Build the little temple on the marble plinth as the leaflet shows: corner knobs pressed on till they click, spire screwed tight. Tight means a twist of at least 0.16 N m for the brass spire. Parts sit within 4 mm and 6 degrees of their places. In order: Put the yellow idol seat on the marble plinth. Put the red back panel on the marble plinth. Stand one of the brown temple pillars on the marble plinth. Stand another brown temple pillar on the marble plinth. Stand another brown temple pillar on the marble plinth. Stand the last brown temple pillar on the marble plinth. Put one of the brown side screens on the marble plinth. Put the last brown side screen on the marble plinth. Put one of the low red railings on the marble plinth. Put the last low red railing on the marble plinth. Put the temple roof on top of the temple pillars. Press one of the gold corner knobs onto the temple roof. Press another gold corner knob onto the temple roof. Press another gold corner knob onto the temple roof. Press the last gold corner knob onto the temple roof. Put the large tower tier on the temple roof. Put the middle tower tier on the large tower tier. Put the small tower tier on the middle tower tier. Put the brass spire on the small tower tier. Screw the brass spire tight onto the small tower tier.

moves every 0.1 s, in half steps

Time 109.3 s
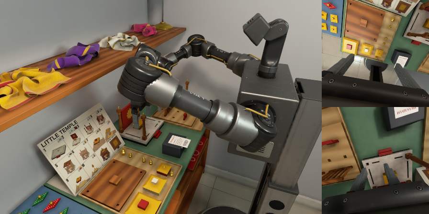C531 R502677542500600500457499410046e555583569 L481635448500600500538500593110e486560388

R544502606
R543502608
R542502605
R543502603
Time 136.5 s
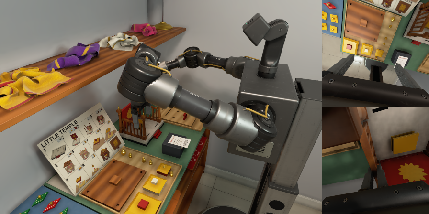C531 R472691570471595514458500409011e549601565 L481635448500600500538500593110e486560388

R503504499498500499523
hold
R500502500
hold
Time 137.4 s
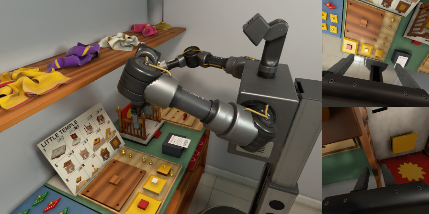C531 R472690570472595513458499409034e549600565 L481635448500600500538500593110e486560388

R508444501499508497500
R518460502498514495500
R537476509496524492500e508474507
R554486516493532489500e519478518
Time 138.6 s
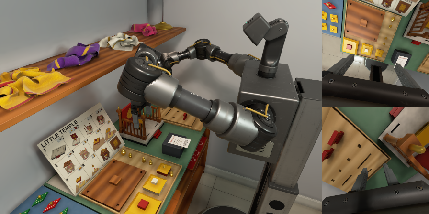C531 R505682578495600508413500450042e565592579 L481635448500600500538500593110e486560388

R549512499488534493500
R546514498488534493500e527506519
R544516497487536495500e531502520
R544518495486536497500e537506522
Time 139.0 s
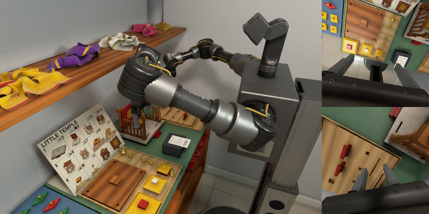C531 R515685578500600499404500474042e571593583 L481635448500600500538500593110e486560388

R547518494486534497500
R550520493486534497500
R550522493485536499500
R554524492485536501500
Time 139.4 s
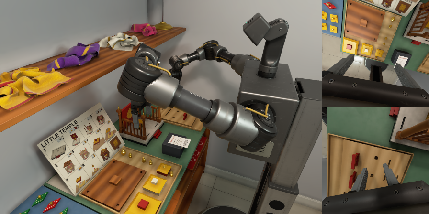C531 R526690576500599488400500502042e581597588 L481635448500600500538500593110e486560388

R556524493487536501500
R556526493487534501500
R558528492486534503500
R558528492486534503500
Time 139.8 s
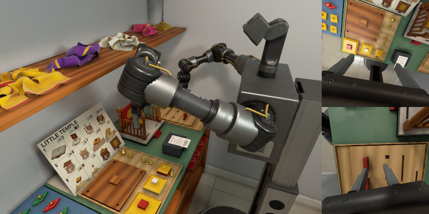C531 R538696575494598480404500527042e596602594 L481635448500600500538500593110e486560388

R556526493488532504500
R549524495490528505500
R531516497493518502500
hold
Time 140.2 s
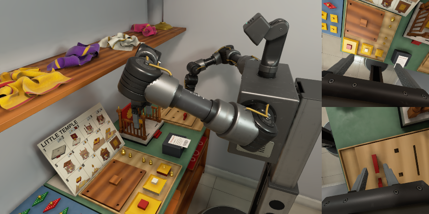C531 R546700574488596475409500542042e609606596 L481635448500600500538500593110e486560388

hold
R498500499500500500500
hold
R499510497
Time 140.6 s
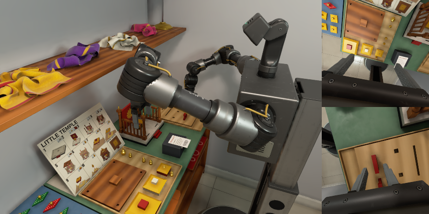C531 R546700574488596475410500543042e610606596 L481635448500600500538500593110e486560388

R496528494
R493540489
R492544488
R495534490
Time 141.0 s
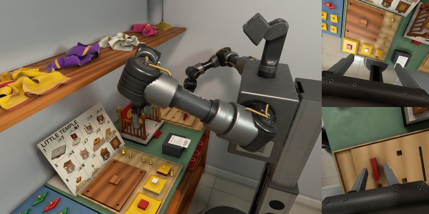C531 R545708572489596475410500543042e606610595 L481635448500600500538500593110e486560388

R500516496
hold
hold
R500500500500500500460
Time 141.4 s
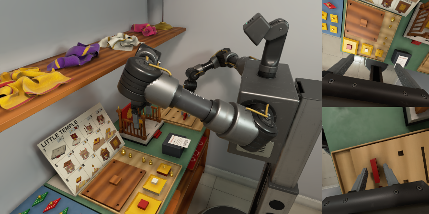C531 R545709572488596475410500543042e606611595 L481635448500600500538500593110e486560388

R498500499500500500460
R498500499500500500460
R500500500500500500471
hold
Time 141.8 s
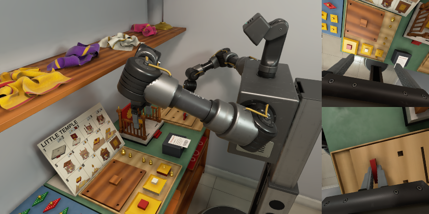C531 R545709572488596475410500543011e606611595 L481635448500600500538500593110e486560388

hold
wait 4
R500474500
R497452497
R488450485
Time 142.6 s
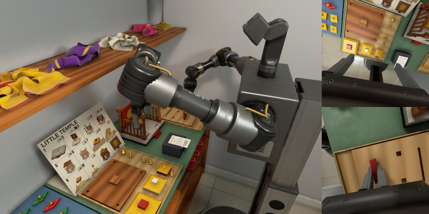C531 R544704572488596475410500543011e607609596 L481635448500600500538500593110e486560388

R478464468
R454476445
R437482423e426496486
R426486411
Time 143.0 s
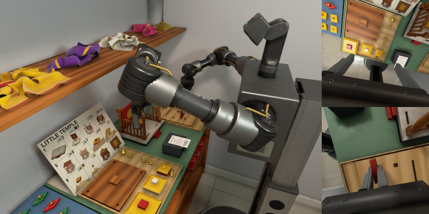C531 R536699561488596475410500543011e598607594 L481635448500600500538500593110e486560388

R423488410
R422490411
R421492415
R417492418e405500452
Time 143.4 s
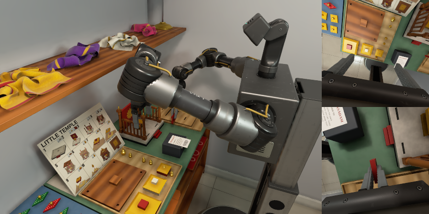C531 R522697545489596475410500543011e579608587 L481635448500600500538500593110e486560388

R412494421e403500445
R409494424e406500437
R407498427e409506430
R400504442e413506423
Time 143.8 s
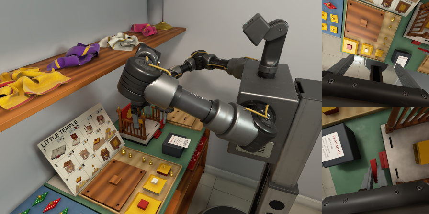C531 R502695527489596475410501543011e559608574 L481635448500600500538500593110e486560388

R403518458e424512423
R414524483e440514433
R432526500e458514446
R461518507
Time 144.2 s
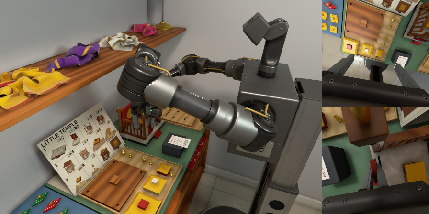C531 R484700522489596475410501543011e546611560 L481636448500600500538500593110e486560388

R487508506501500503500
hold
hold
hold
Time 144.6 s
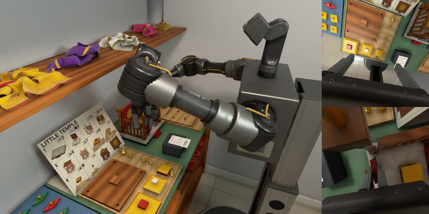C531 R482701523488596475410500543011e545612558 L481635448500600500538500593110e486560388

R495502492
R491506484498500499500
R492506486
R498508495
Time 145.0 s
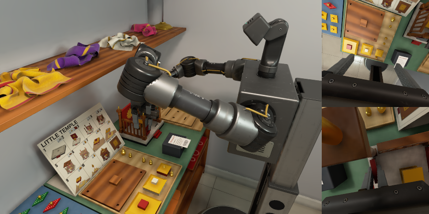C531 R481702520488596474410500543011e544613556 L481635448500600500538500593110e486560388

R500510500
R502514501
R500520500
R500526500
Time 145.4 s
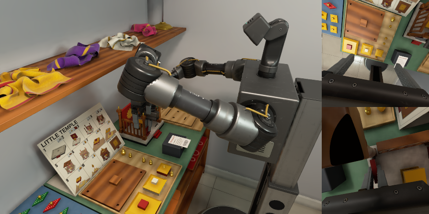C531 R481704521488596474410500543011e543614556 L481635448500600500538500593110e486560388

R500520500
hold
R500502500
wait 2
R500502500500500500523
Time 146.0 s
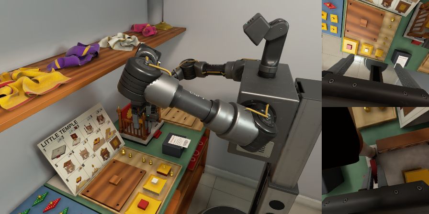C531 R481707521488596475410500543011e543616555 L481635448500600500538500593110e486560388

hold
hold
hold
hold
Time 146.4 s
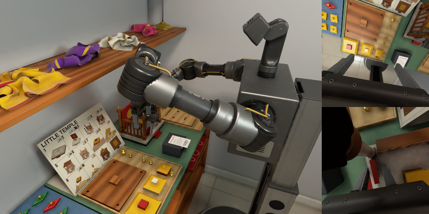C531 R481707521488596475410500543034e543616555 L481635448500600500538500593110e486560388

hold
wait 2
R504472508
R508446514
R515436512500492500500
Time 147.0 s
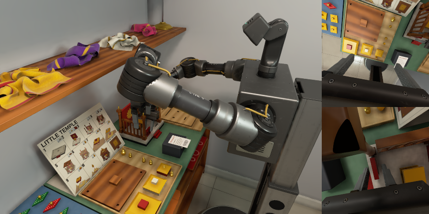C531 R481702522488596475410500543034e544613558 L481635448500600500538500593110e486560388

R523446500500484500500
R529460491500472500500
R534472483500464500500
R537478480500460500500e500468506
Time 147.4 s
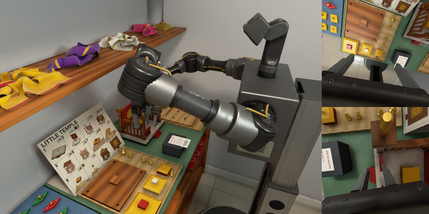C531 R487693521492596473403499526034e546607561 L481635448500600500538500593110e486560388

R539480476501460498500e498470499
R539478476501458498500
R538482478500460500500
R537484482498460499500
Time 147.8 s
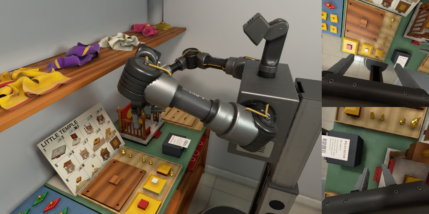C531 R495689516500596472400499497034e546601562 L481635448500600500538500593110e486560388

R540486485498460499500
R542486490500460500500
R546488496500460500500
R551492502501458498500
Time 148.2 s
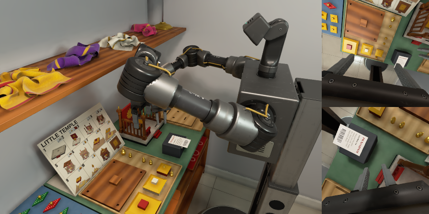C531 R504686514508596473405499468034e547598563 L481635448500600500538500593110e486560388

R552494511501460498500
R556498521500460500500
R561502531500460500508
R568506547500458500500e530484528
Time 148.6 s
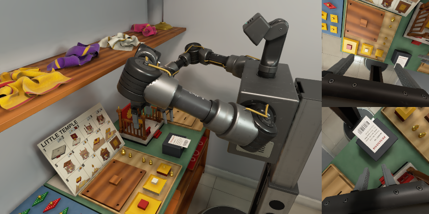C531 R515686518516596477418500442038e551595566 L481635448500600500538500593110e486560388

R572510559501460498500e536486535
R572514569501460498500e541490539
R567514572500460500500e544494537
R560514573500458500500e541492534
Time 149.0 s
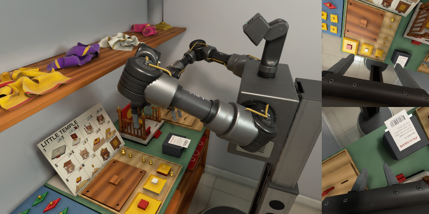C531 R529688531521596483438500421042e559592574 L481635448500600500538500593110e486560388

R552516568500460500500e530494522
R541512567500460500500
R540512566501460498500
R534510564501460498500
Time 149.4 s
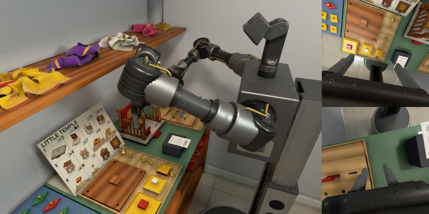C531 R539691545526596490464500407042e565591579 L481635448500600500538500593110e486560388

R530510562500458500500
R525510560502458501500
R521510559502460501500
R518508556500460500500
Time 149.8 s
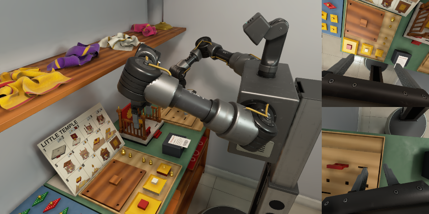C531 R544693558527596498492500400042e569590581 L481635448500600500538500593110e486560388

R517508553500460500500
R516508549500460500500
R516508544502460501500
R513508541502460501500e517508511
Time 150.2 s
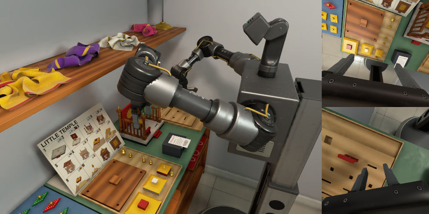C531 R547695567527596504518500402042e572590583 L481635448500600500538500593110e486560388

R511508538500460500500
R511506538500460500500
R511506538500458500500
R511506534500460500500
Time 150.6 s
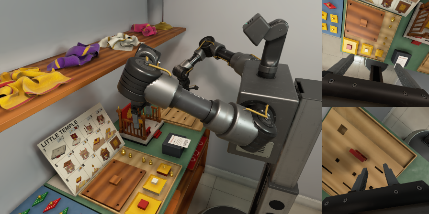C531 R550697576524596513549500413042e576591585 L481635448500600500538500593110e486560388

R509506533502460501500e523512513
R507506533502460501500e525514513
R510506531500460500500e529510515
R509506529500460500500e532514516
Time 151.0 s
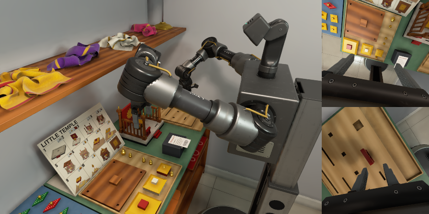C531 R552698583519596520572500430042e581592588 L481635448500600500538500593110e486560388

R507506528500458500500e531516514
R507508528500458500500
R506504524500462500500
R505500517502478501500
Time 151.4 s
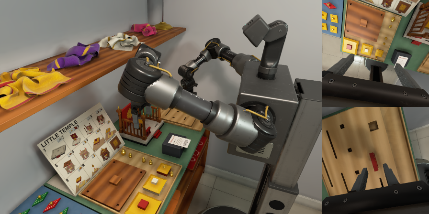C531 R553699589513596524589500454042e587594591 L481635448500600500538500593110e486560388

R502502505502492501500
hold
hold
hold
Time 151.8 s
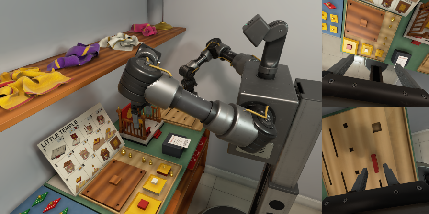C531 R553699589512596525590500457042e588595591 L481635448500600500538500593110e486560388

R504518506498500499500e506518502
R507536511e511538506 Le502496501
R508546514e509542505
R506540513e508532503
